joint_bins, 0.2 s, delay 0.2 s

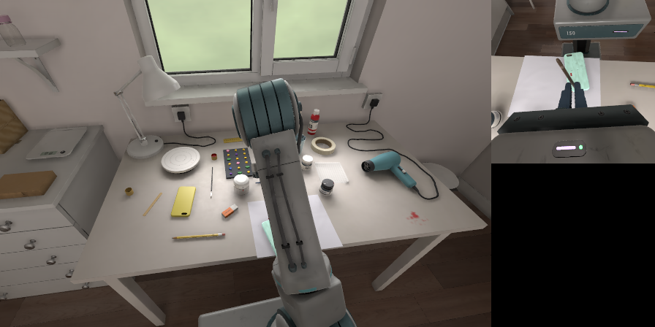R joints -12 36 -22 100 3 87 -17, 431 -48 859, -67 -5 -74, -8 100 1, 6. Torso joints 403. Base. Head -11 42. Camera 5 134 1421, 72 -14 -67, -20 -98 0

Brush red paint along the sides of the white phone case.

133 146 129 105 125 154 125 1 128 128 128 128 128 128
